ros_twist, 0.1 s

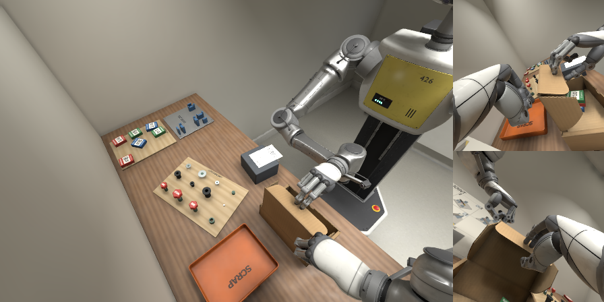R 689 51 174, 84 -2 -54, 54 -1 84, 31, tips 15 28 134, 26 75 135, 7 75 135, -11 44 71. L 783 137 191, 0 -44 -90, -23 88 -43, 0, tips 22 -48 87, 19 -49 134, 7 -47 81, -11 -44 72. Base. Camera 1000 174 748, -34 -56 -75, -80 59 -8

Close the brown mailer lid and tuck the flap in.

right_twist: {linear: {x: -0.015, y: -0.004, z: -0.004}, angular: {x: -0.02, y: 0.04, z: -0.01}}
right_gripper: {position: 0.029}
right_thumb: {thumb_x: 0.000, thumb_y: 0.000, thumb_z: 0.000}
right_index: {index_x: 0.000, index_y: 0.000, index_z: 0.000}
right_middle: {middle_x: 0.000, middle_y: 0.000, middle_z: 0.000}
right_ring: {ring_x: 0.000, ring_y: 0.000, ring_z: 0.000}
left_twist: {linear: {x: -0.049, y: -0.088, z: 0.002}, angular: {x: 0.00, y: -0.04, z: 0.05}}
left_gripper: {position: 0.000}
left_thumb: {thumb_x: 0.000, thumb_y: 0.000, thumb_z: 0.000}
left_index: {index_x: 0.000, index_y: 0.000, index_z: 0.000}
left_middle: {middle_x: 0.000, middle_y: 0.000, middle_z: 0.000}
left_ring: {ring_x: 0.000, ring_y: 0.000, ring_z: 0.000}
cmd_vel: {linear: {x: 0.000, y: 0.000}, angular: {z: 0.00}}
